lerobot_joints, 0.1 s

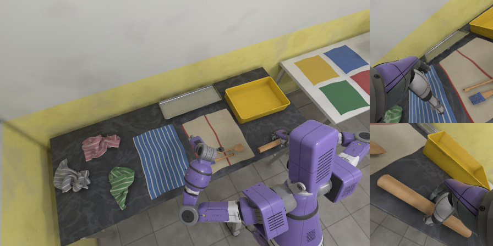R joints 90 82 -94 134 -142 58 -113, 372 -273 28, -16 -1 -99, 99 1 -16, 50, tips 15 17 124, 21 80 126, 4 83 125, -12 84 122. L joints 68 66 -15 126 65 -97 38, 460 301 259, 0 0 -100, -100 0 0, 96, tips 15 12 123, 21 -106 124, 4 -106 125, -12 -107 122. Torso joints 428. Base. Camera 98 532 1308, 45 -19 -87, -38 -92 0
{"right_j1.pos": 89.7, "right_j2.pos": 82.2, "right_j3.pos": -93.6, "right_j4.pos": 134.5, "right_j5.pos": -141.5, "right_j6.pos": 58.4, "right_j7.pos": -112.7, "right_grip.pos": 52, "right_thumb_x.pos": 15.4, "right_thumb_y.pos": 16.6, "right_thumb_z.pos": 124.1, "right_index_x.pos": 21.2, "right_index_y.pos": 80.3, "right_index_z.pos": 125.5, "right_middle_x.pos": 4.2, "right_middle_y.pos": 82.7, "right_middle_z.pos": 125.1, "right_ring_x.pos": -12.5, "right_ring_y.pos": 84.0, "right_ring_z.pos": 121.9, "left_j1.pos": 68.2, "left_j2.pos": 65.7, "left_j3.pos": -14.7, "left_j4.pos": 125.6, "left_j5.pos": 65.2, "left_j6.pos": -96.9, "left_j7.pos": 38.3, "left_grip.pos": 100, "left_thumb_x.pos": 15.1, "left_thumb_y.pos": 12.1, "left_thumb_z.pos": 123.1, "left_index_x.pos": 21.1, "left_index_y.pos": -105.7, "left_index_z.pos": 124.2, "left_middle_x.pos": 4.0, "left_middle_y.pos": -106.2, "left_middle_z.pos": 125.3, "left_ring_x.pos": -12.5, "left_ring_y.pos": -106.9, "left_ring_z.pos": 121.5, "t1.pos": 428.5, "forward.pos": 0.0, "left.pos": 0.0, "turn_left.pos": 0.0}

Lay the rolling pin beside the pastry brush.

{"right_j1.pos": 89.0, "right_j2.pos": 82.1, "right_j3.pos": -93.9, "right_j4.pos": 134.2, "right_j5.pos": -143.1, "right_j6.pos": 57.5, "right_j7.pos": -112.0, "right_grip.pos": 61, "right_thumb_x.pos": 15.1, "right_thumb_y.pos": 9.9, "right_thumb_z.pos": 124.4, "right_index_x.pos": 21.2, "right_index_y.pos": 82.8, "right_index_z.pos": 125.6, "right_middle_x.pos": 4.1, "right_middle_y.pos": 83.3, "right_middle_z.pos": 125.3, "right_ring_x.pos": -12.5, "right_ring_y.pos": 83.7, "right_ring_z.pos": 121.9, "left_j1.pos": 68.2, "left_j2.pos": 65.7, "left_j3.pos": -14.7, "left_j4.pos": 125.6, "left_j5.pos": 65.2, "left_j6.pos": -96.9, "left_j7.pos": 38.3, "left_grip.pos": 100, "left_thumb_x.pos": 15.1, "left_thumb_y.pos": 12.1, "left_thumb_z.pos": 123.1, "left_index_x.pos": 21.1, "left_index_y.pos": -105.7, "left_index_z.pos": 124.2, "left_middle_x.pos": 4.0, "left_middle_y.pos": -106.2, "left_middle_z.pos": 125.3, "left_ring_x.pos": -12.5, "left_ring_y.pos": -106.9, "left_ring_z.pos": 121.5, "t1.pos": 428.5, "forward.pos": 0.0, "left.pos": 0.1, "turn_left.pos": 0.0}
